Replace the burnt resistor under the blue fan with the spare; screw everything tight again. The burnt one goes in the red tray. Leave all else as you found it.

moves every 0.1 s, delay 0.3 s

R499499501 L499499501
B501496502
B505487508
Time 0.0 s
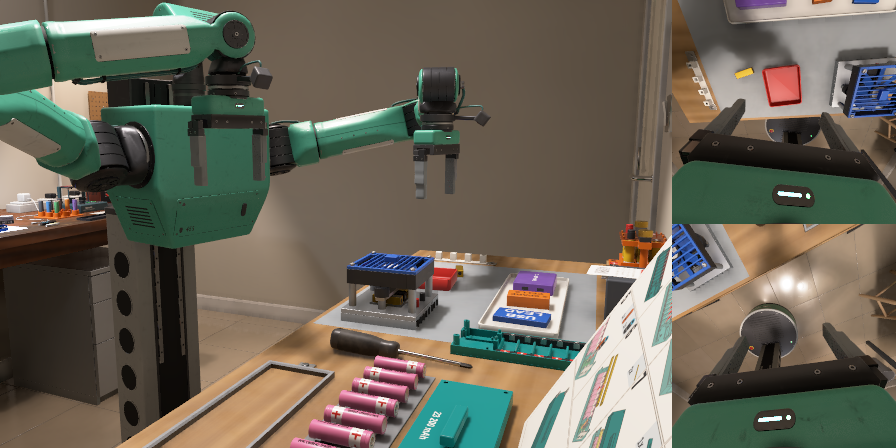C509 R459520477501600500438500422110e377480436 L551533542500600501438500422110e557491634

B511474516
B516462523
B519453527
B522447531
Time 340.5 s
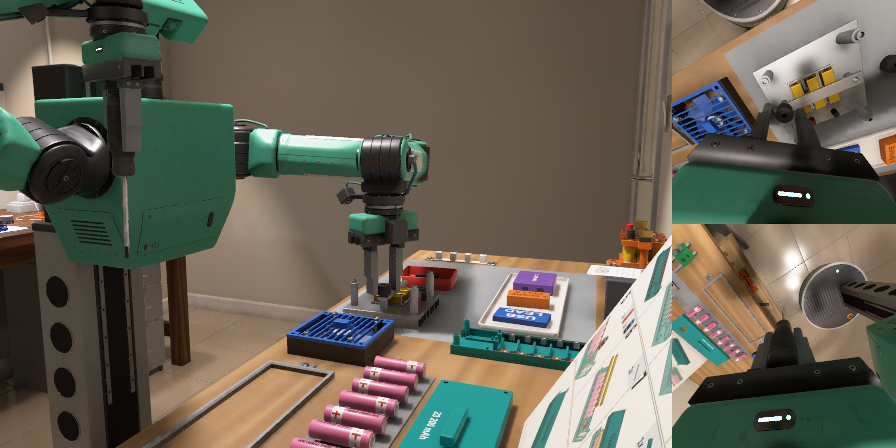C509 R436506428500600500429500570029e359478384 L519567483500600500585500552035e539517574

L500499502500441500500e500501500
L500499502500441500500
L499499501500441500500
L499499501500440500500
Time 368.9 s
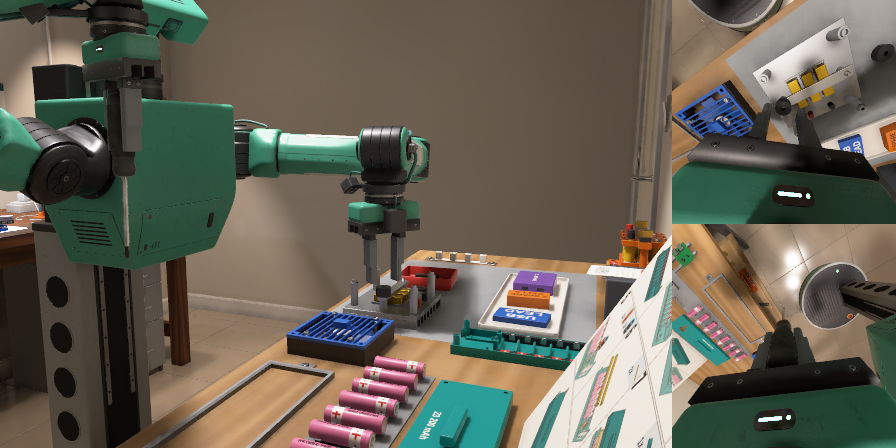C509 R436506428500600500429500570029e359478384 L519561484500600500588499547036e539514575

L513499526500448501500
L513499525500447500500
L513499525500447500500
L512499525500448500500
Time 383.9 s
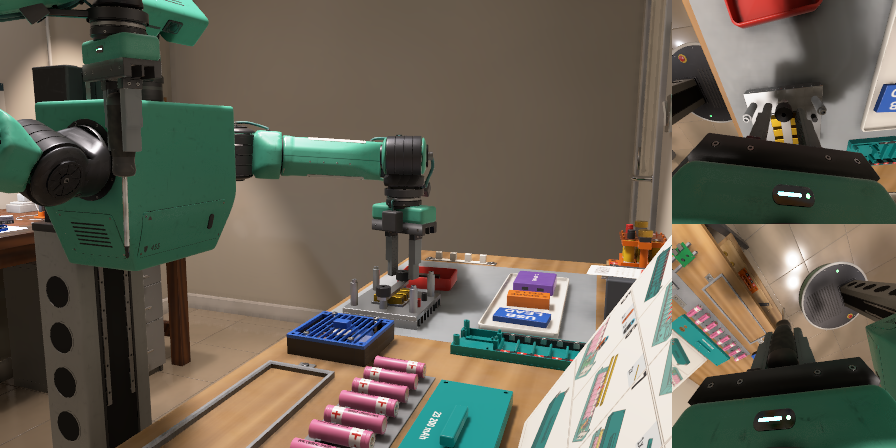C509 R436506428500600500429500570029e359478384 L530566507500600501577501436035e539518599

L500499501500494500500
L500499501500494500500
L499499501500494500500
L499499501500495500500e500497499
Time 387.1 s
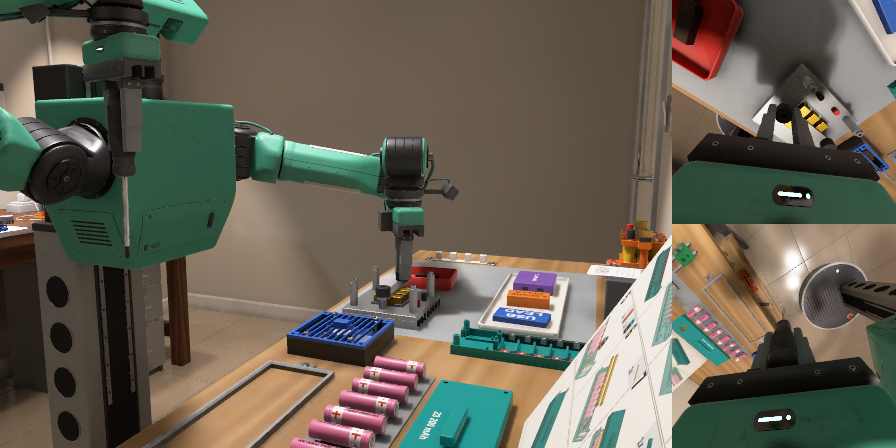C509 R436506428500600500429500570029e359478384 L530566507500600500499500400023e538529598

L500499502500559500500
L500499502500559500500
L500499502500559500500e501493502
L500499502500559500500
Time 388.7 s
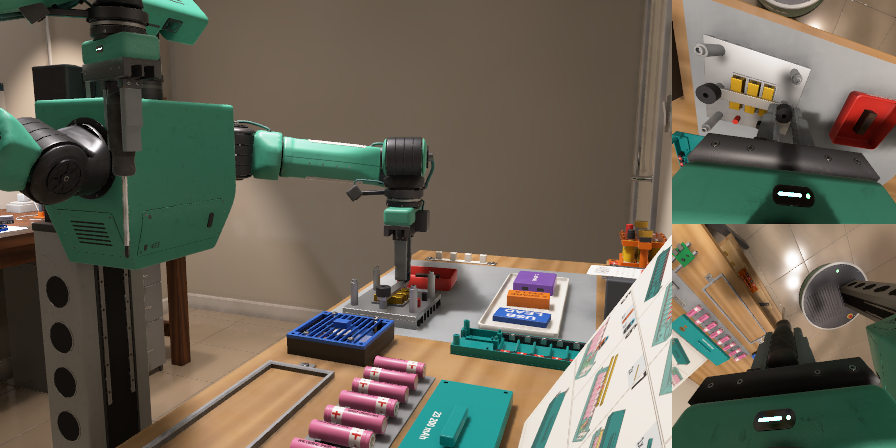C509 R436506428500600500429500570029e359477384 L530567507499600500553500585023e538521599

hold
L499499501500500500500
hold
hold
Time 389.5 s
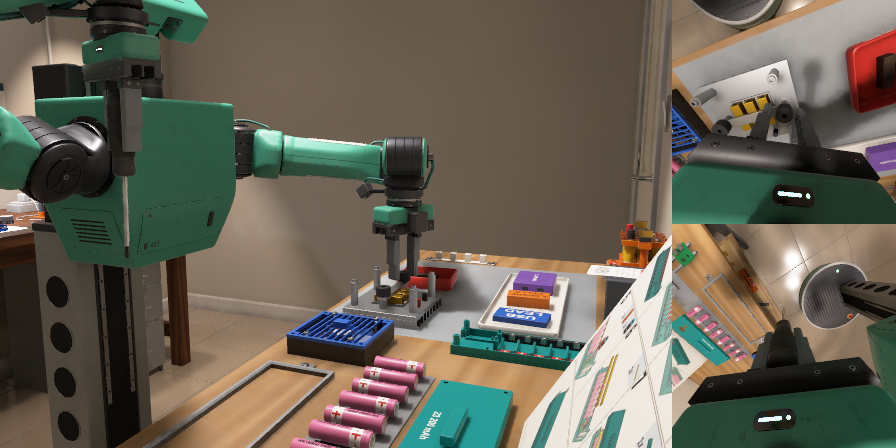C509 R436506428500600500429500570029e359477384 L530567507500600500580500561035e539521599

L500499501500441500500
L499499501500440500500e500502500
L499500501500440500500
L500499501500440500500
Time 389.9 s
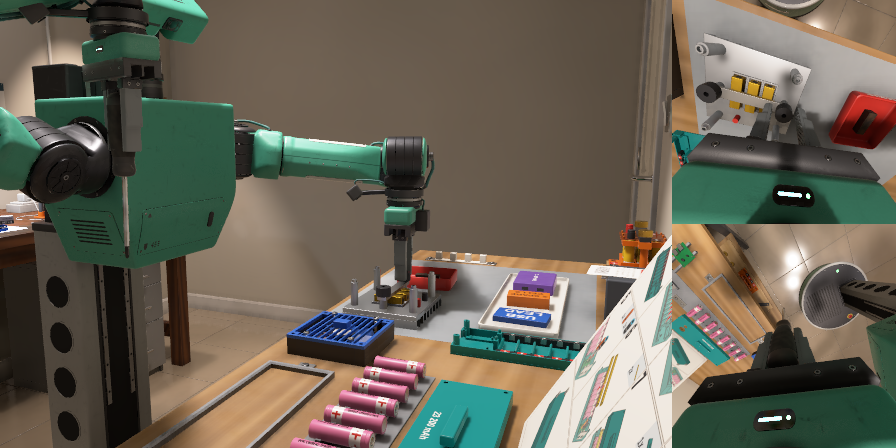C509 R436506428500600500429500570029e359477384 L530566507500600500522500598035e538521599

L499499501500441500500
L499499501500441500500e500502499
L500499501500441500500
L500499501500441500500
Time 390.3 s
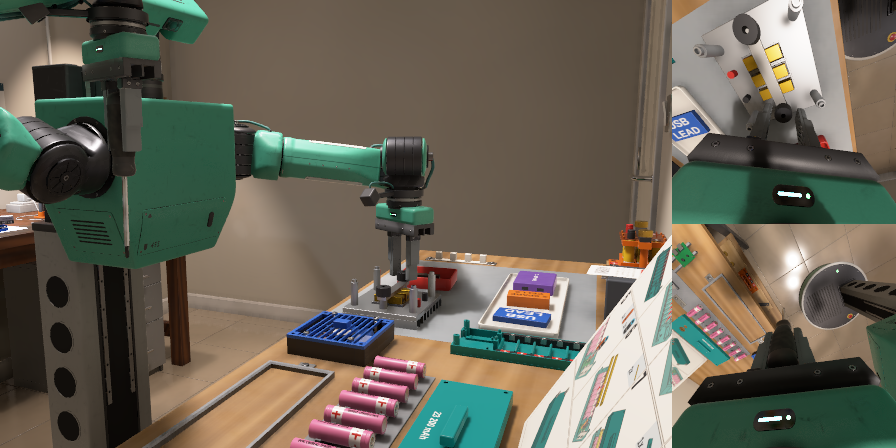C509 R436506428500600500429500570029e359478384 L530566507500600500429500570035e538524599

L499500501500441500500
L499500502500441500500
L500499501500441500500e500502499
L500499501500440500500
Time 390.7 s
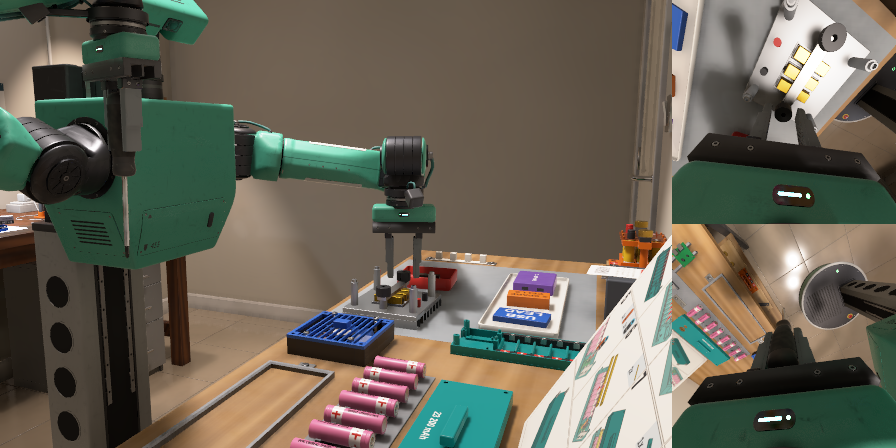C509 R436506428500600500429500570029e359478384 L530566507500600500400500499035e538524599

L499499501500441500500
L499499501500441500500
L499500501499441500500e499505499
L500500501499441500500
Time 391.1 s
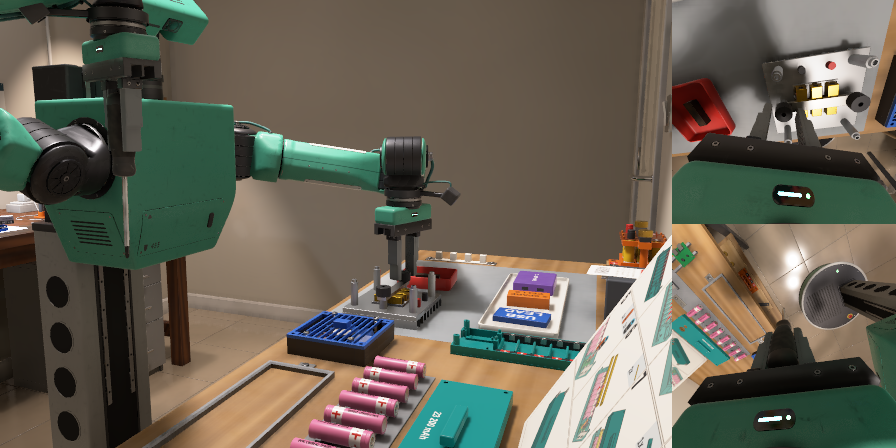C509 R436506428500600500429500570029e359478384 L530566507500600500438501421035e538526598

L500499502500440500500
L499499501500441500500
L499499501500443500500e499505498
L499499501500456500500
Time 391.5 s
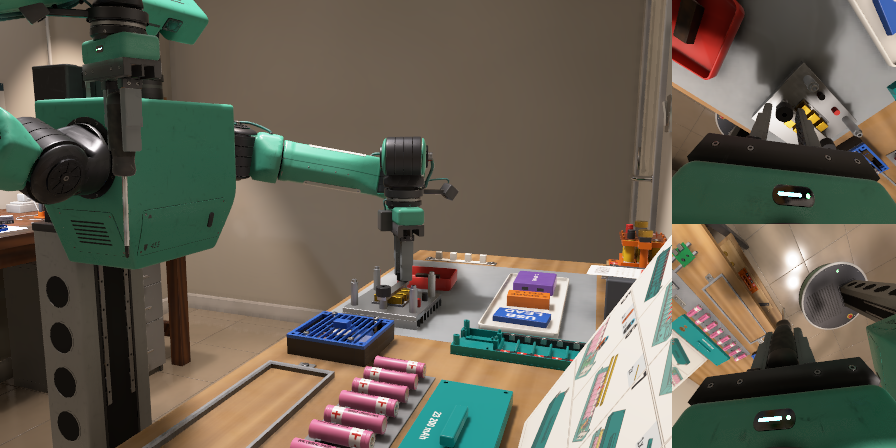C509 R436506428500600500429500570029e359478384 L530566507500600500534500406035e537529598

L500499501500470500500
L499500501499477500500
L499500501499478500500
L499499501500478500500e496519494
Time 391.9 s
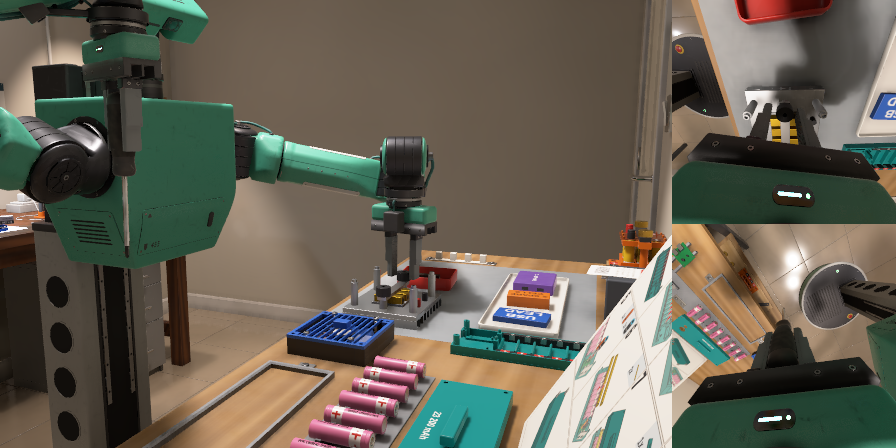C509 R436506428500600500429500570029e359477384 L530566507500600501582500443035e537531598

L500499501500485500500e494527491
L500500501500494500465
hold
hold
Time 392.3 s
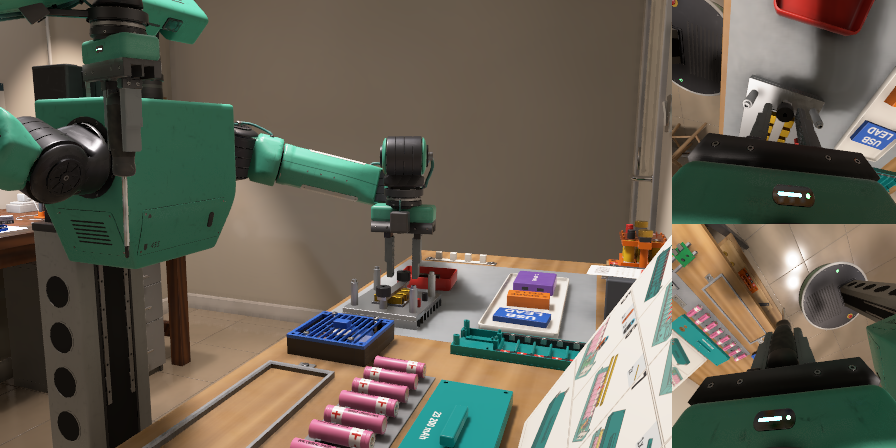C509 R436506428500600500429500570029e359478384 L530566507500600500596500473035e536535597

hold
L499499502500501500500
L499499501500518500500e505480504
L499499501500542500500e508466507
L499499501500555500500
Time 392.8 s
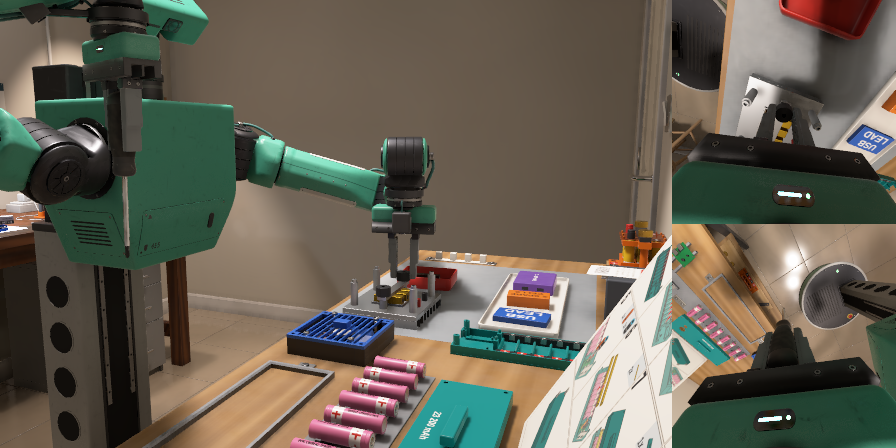C509 R436506428500600500429500570029e359478384 L530566507500600500597500475024e535539596

L499499502500558500500
L499499501500560500500e501494500
L499499501500560499500
L499499501499559500500
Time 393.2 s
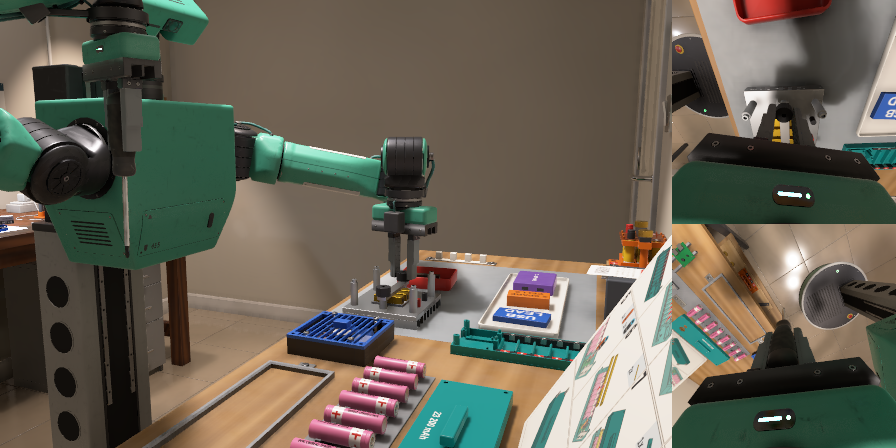C509 R436506428500600500429500570029e359478384 L530566507500600500572501431024e537530598

L499499501500560500500e501494500
L499499501500560500500
L499499501500560500500
L499499501500559500500
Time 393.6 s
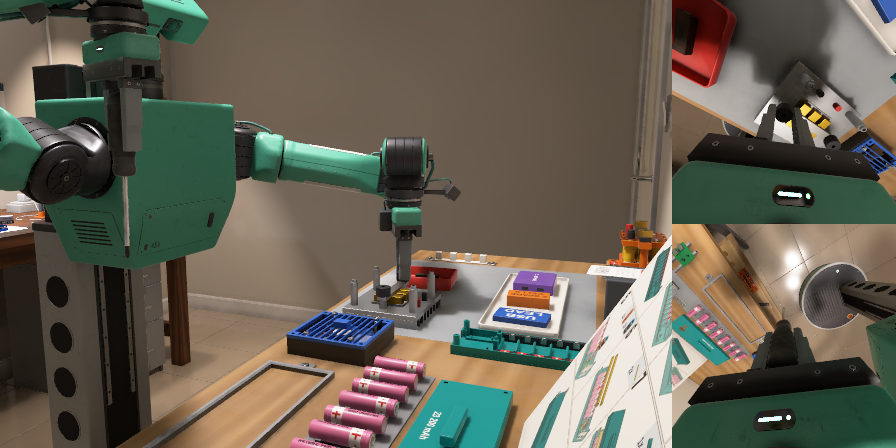C509 R436506428500600500429500570029e359478384 L530567507500600500480500402024e538527598

L499499501500560500500e501494501
L499499501500560500500
L499499501500559500500
L499499501500559500500
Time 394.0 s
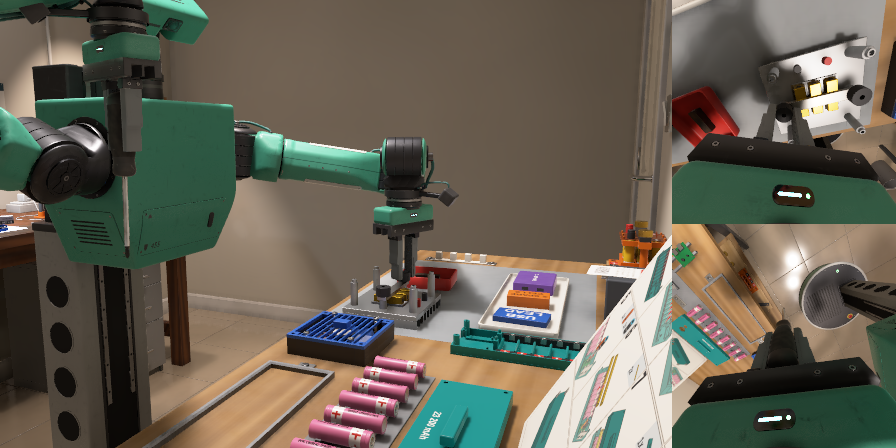C509 R436506428500600500429500570029e359478384 L530567507500600500411500455024e538525599

L499499501500559500500e501494502
L499499501500559500500
L499499501500559500500
L499499501500560500500
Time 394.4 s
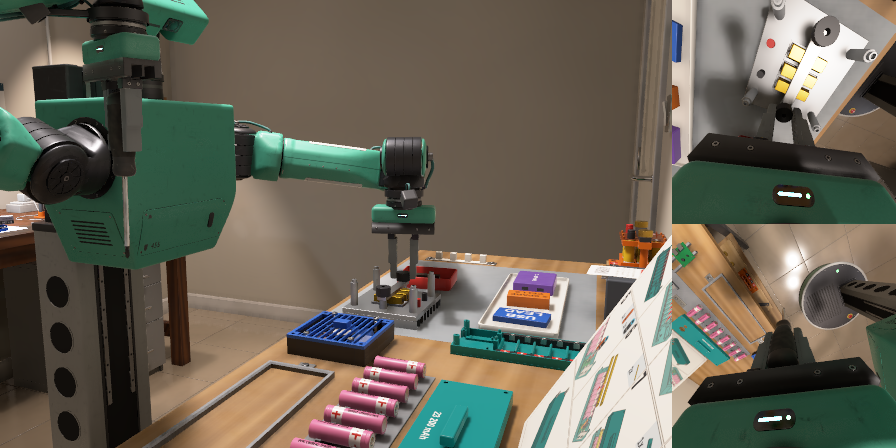C509 R436506428500600500429500570029e359478384 L530567507500600500405500531024e538524599

L499499501500560500500
L499499501500560500500e501494500
L499499501500559500500
L499499501500559500500
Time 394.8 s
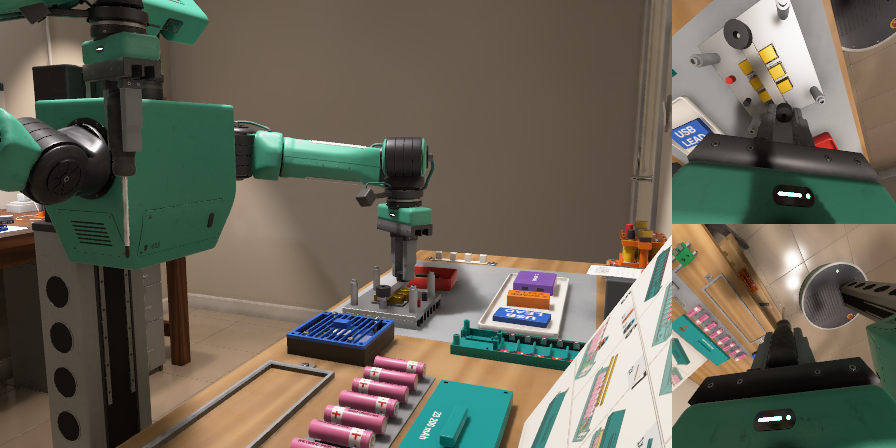C509 R436506428500600500429500570029e359478384 L530567507500600500465500594024e538522599

L499499501500559500500
L499499501500542500500
L499499501500518500511
hold
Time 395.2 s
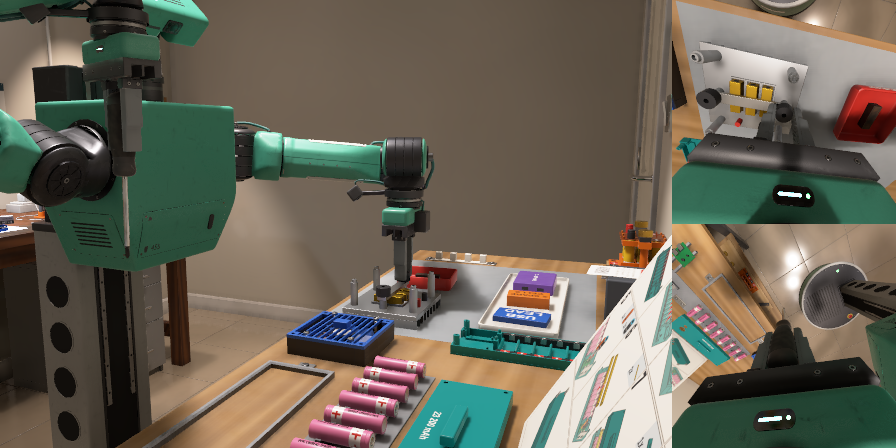C509 R436506428500600500429500570029e359478384 L530567507500600500560500580024e539521599

hold
L500499501500482500500
L500499501500458500500e500499501
L500499501500444500500
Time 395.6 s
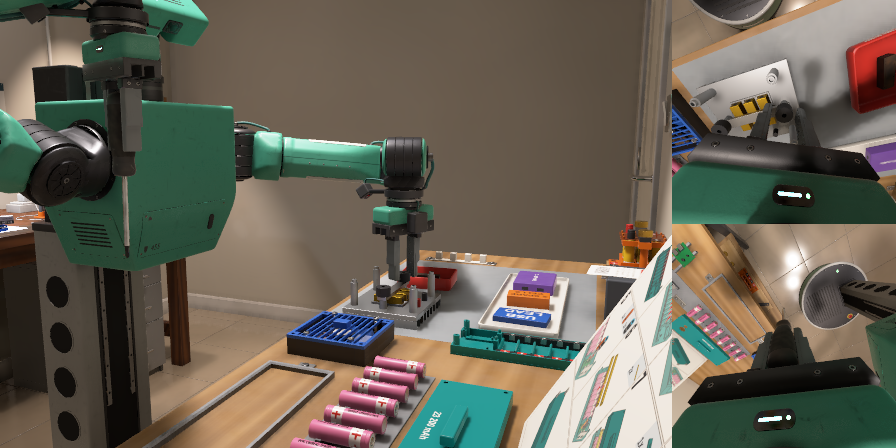C509 R436506428500600500429500570029e359478384 L530567507500600500579500561035e539521599

L499499501500441500500
L499500501500441500500
L500499501500441500500
L500499501500440500500e500502500
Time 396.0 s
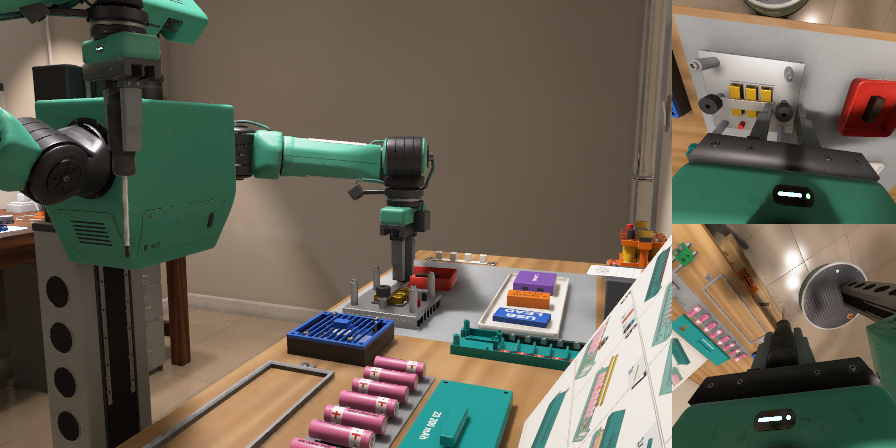C509 R436506428500600500429500570029e359478384 L530566507500600500539500592035e539520599

L499500501500441500500
L499499502500441500500
L499499501500441500500
L500499501500440500500e500501500
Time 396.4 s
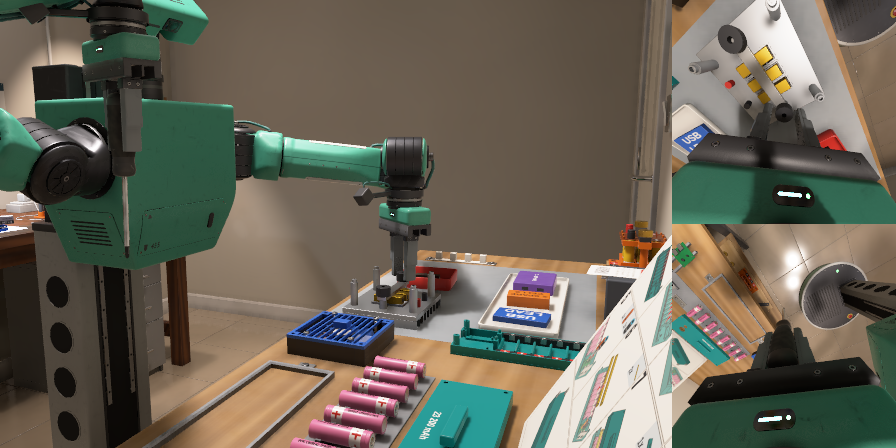C509 R436506428500600500429500570029e359478384 L530567507500600500452500588035e538522599

L500500501500441500500
L500499501500440500500
L499499501500441500500
L499500502500441500500
